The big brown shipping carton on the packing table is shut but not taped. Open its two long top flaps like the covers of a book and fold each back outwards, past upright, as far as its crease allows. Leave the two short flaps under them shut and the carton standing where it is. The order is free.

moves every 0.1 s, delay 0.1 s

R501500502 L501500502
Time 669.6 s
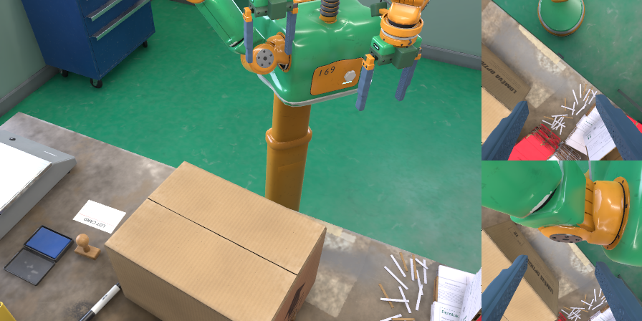C546 R515638460500600500594500534080e477604481 L570644427500600499594500534080e589606469

R496509497503512500500e492506492
R487524489507529499500e480515481
R481532484510540498500e476521482
R479532482510544499500e481519493
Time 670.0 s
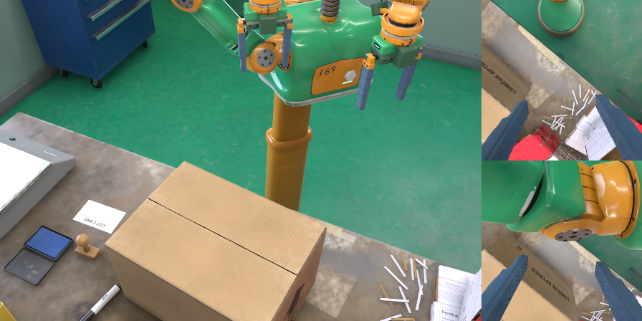C546 R511645457502600507600497505080e473607477 L570644427500600499594500534080e588607469

R478528484510545501500e487515500
R478522488511544503500e492511503
R478517490512544504500e496506503
R478513490512544505500e499501503
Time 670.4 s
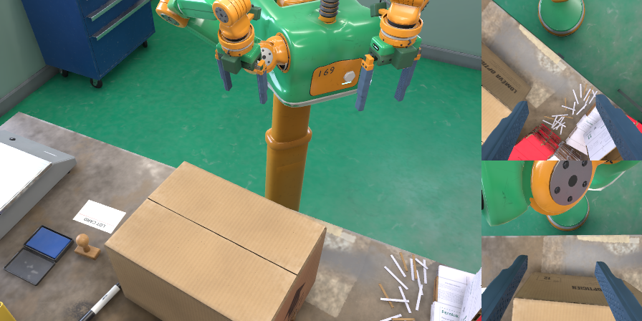C546 R500657449513596523576505435080e466615476 L570644426500600499594500534080e589606469

R477512489512544506500e502497502
R477512488512544506500e503495500
R477513486511544506500e501499497
R478514484510544506500
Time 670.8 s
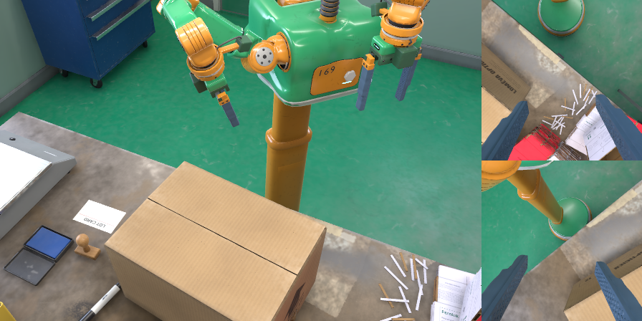C546 R492661444524592529527523406080e467614475 L570644426500600500594500534080e589606469

R479515481509544506500
R479516479508545506500
R478517477508545506500
R477518475508545506500
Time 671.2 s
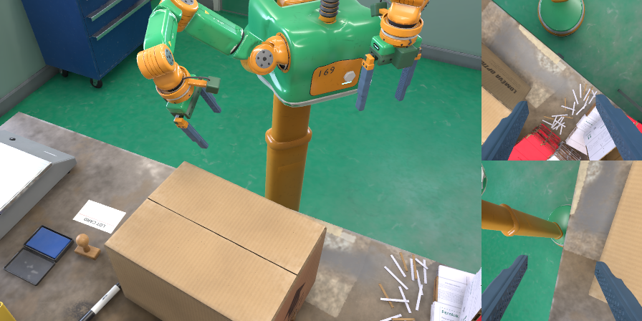C546 R482668434537590523462537415080e466615472 L570644426500600499594500534080e589606469

R475519474507545506500
R472519473507545506500e500503484
R469519472506546506500
R467520471505546506500
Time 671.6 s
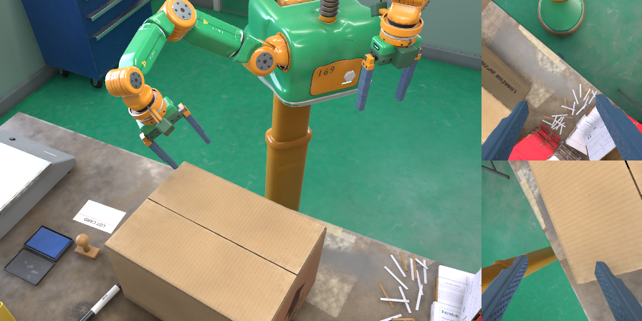C546 R469678420543590506414542472080e466618463 L570644426500600500594500534080e589606470

R465520472504545506500
R464520473503544506500
R467518477503539506500
R472514482502531505500
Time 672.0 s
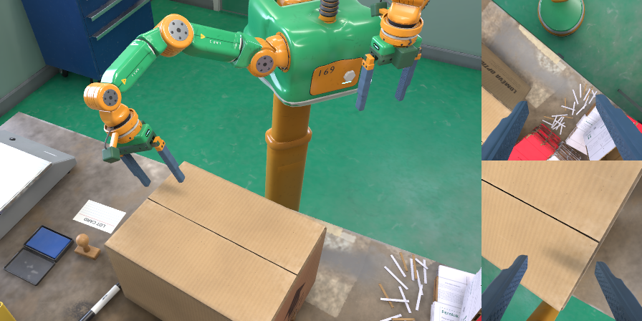C546 R456686409536592489412538527080e464622458 L570644426500600500594500534080e589606470

R481508488500520504500
R492502495499509503500
hold
hold
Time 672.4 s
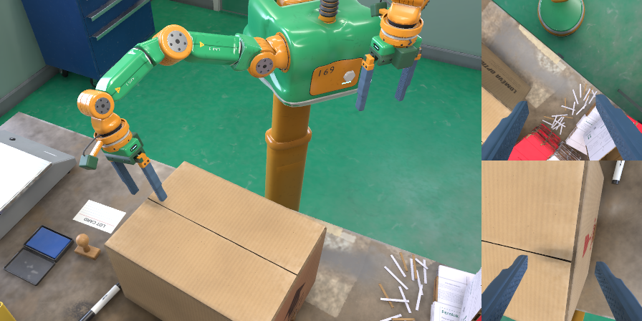C546 R449689405530594483420534549080e464626455 L570644426500600500594500534080e589606470

hold
R501500502500500500500
R502501501
R506504498
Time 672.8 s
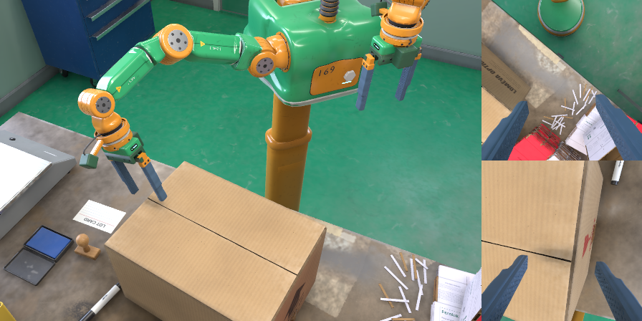C546 R449689405530594482420534549080e464626455 L570644426500600500594500534080e589606470

R510506496500501500500
R512505495
R511502495
R509499497
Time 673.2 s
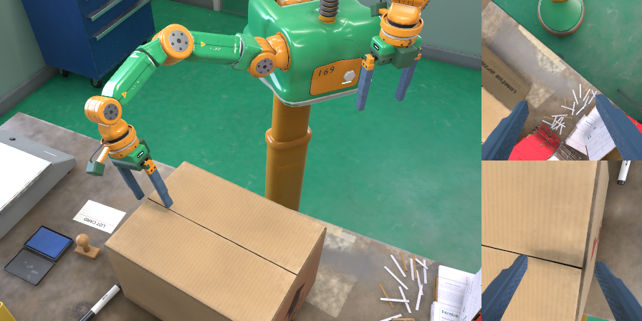C546 R454691402529594483420534550080e465625454 L570644426500600500594500534080e589606470

R508498498499500500500
R507497498
R506497499
R505497500
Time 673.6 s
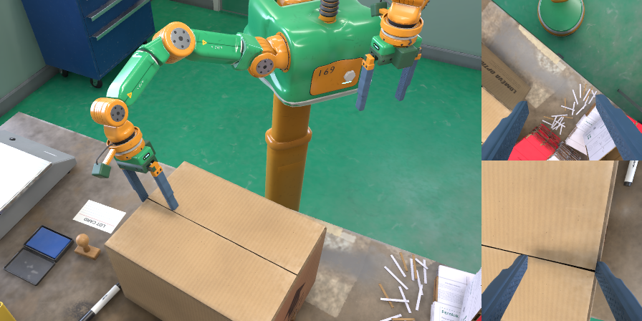C546 R456691400529594482420534550080e466624454 L570644426500600500594500534080e589606470

R505497500
R504496500
R503494500
R503493501
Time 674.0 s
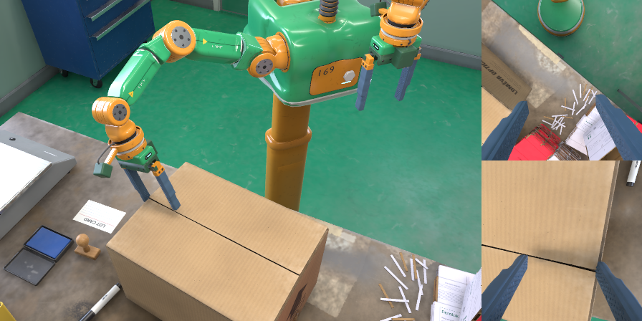C546 R457689399529594482420534550080e466623453 L570644426500600500594500534080e589606470

R503494502
R502496502
hold
hold
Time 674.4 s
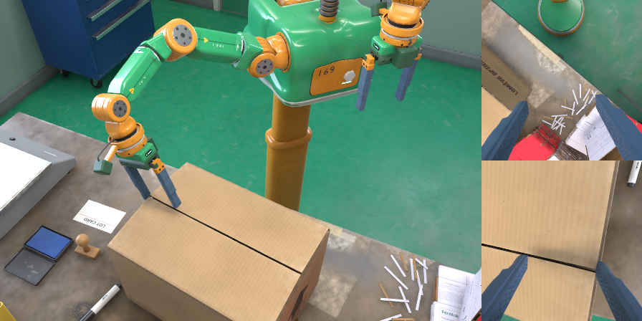C546 R458687399529594482420534550080e466622453 L570644426500600500594500534080e589606470

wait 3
R502500503
R502500504
hold
hold
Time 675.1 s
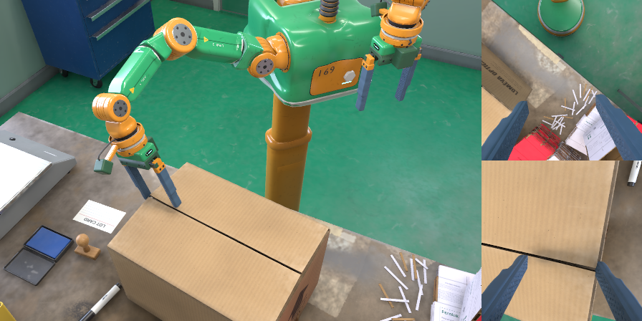C546 R458687400529594482420534550080e466622454 L570644426500600500594500534080e589606470

hold
R500500503496500495500
R500500503493500490500
R502499502492500487500
R504498501492500488500
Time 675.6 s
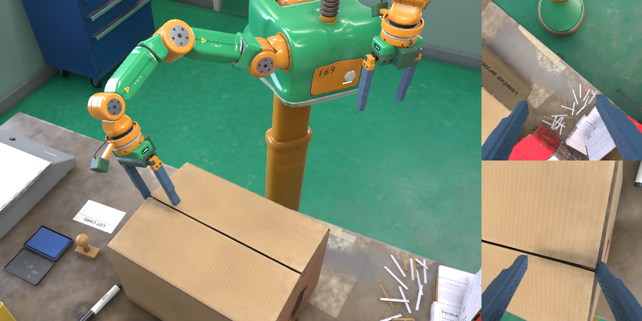C546 R457687400539589476424546547080e463627456 L570644426500600500594500534080e589606470

R504496500495500493500
R503493501
R503490502
R503488502
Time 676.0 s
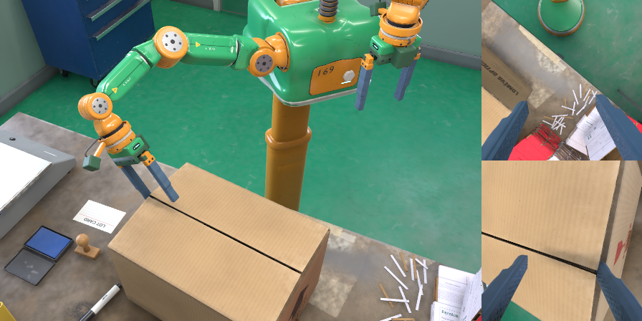C546 R458686400547583470429555544080e462629457 L570644427500600500594500534080e589606470

R502487502
R502488502
R502493502
hold
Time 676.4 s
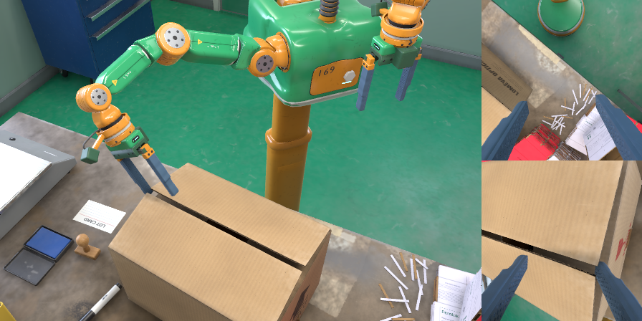C546 R458680399546584471429555544080e463627457 L570644426500600500594500534080e589606470

hold
hold
R502505506498500496500
R503511509496500493500
R507513504495500492500
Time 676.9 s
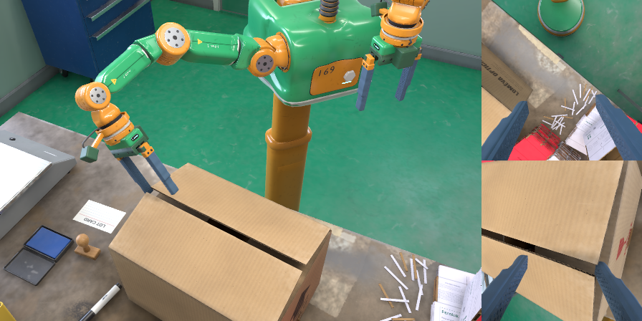C546 R458681400548582470430557543080e462628458 L570644426500600500594500534080e589606470

R511509498496499493500
R511492501498499495500
R509474507
R510462515500499499500
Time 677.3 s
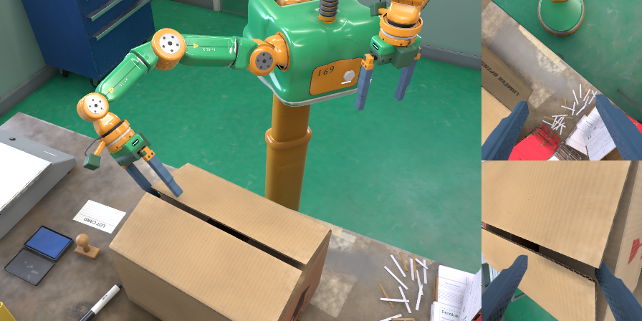C546 R461683400557575466437567539080e461631460 L570644426500600500594500534080e589606470

R514457522
R518458527501498498500
R522463531502497496500
R526471535503496496500e513479524
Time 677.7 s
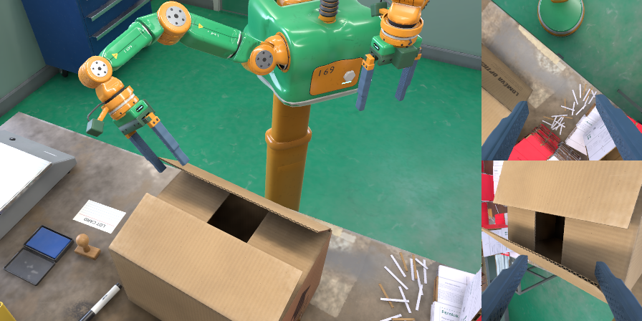C546 R467664410559574467437567539080e465617471 L570644427500600500594500534080e589606469

R530480538504496496500e512484529
R533491541505496496500e506497536
R533500543506495497500e502507537
R531511542507494497500e496518534
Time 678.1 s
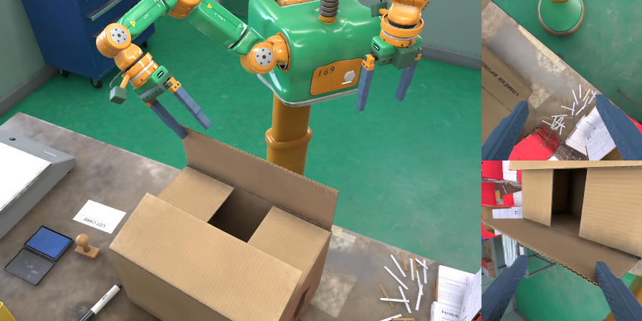C546 R479657424563573473438568540080e469613483 L570644426500600500594500534080e589606469

R528520538507494498500e490531530
R523525530507495499500e490532521
R517526522507496500500e492525511
R512523515506496500500e493519505
